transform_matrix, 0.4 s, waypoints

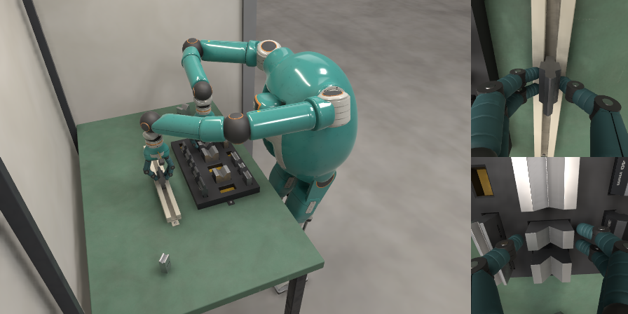R 368 -112 64, 1 -1 -100, 100 0 1, 67, tips 0 -42 145, 12 42 147, -12 42 147. L 585 21 57, 0 1 -100, 100 0 0, 19, tips 0 18 145, 12 -18 146, -12 -18 146. Base. Camera 689 1041 926, -29 -73 -62, -93 37 -1
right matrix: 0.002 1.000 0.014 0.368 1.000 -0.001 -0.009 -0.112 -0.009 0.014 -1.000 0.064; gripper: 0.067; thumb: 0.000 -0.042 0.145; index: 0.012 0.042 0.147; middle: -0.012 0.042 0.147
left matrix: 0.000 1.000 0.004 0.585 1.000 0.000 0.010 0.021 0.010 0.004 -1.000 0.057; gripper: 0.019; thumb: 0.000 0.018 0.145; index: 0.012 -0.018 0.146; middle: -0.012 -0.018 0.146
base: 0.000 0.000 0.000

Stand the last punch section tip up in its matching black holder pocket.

right matrix: 0.154 0.988 0.013 0.387 0.988 -0.154 -0.012 -0.168 -0.009 0.015 -1.000 0.110; gripper: 0.071; thumb: 0.000 -0.044 0.145; index: 0.012 0.044 0.147; middle: -0.012 0.044 0.147
left matrix: 0.000 1.000 0.005 0.584 1.000 0.000 0.009 0.020 0.009 0.005 -1.000 0.109; gripper: 0.002; thumb: 0.000 -0.013 0.127; index: 0.012 0.008 0.134; middle: -0.012 0.008 0.135
